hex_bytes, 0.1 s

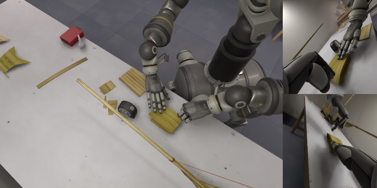R 73 725 389, 4 98 -21, 22 -21 -95, 26, tips 47 87 62, 22 122 79, 4 129 85, -16 120 84, -33 103 71. L 160 665 282, -31 95 -4, 94 31 12, 0, tips 18 -37 67, 15 -37 103, 5 -36 62, -8 -33 55, -18 -32 50. Camera 1466, 1 87 49, 100 -1 0

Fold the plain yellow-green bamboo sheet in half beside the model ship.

800800800800800800ADC8008008008008008008008008008077F38068008008007DF7D67F7800800800FFF800800800800800800800800800800800800800800800
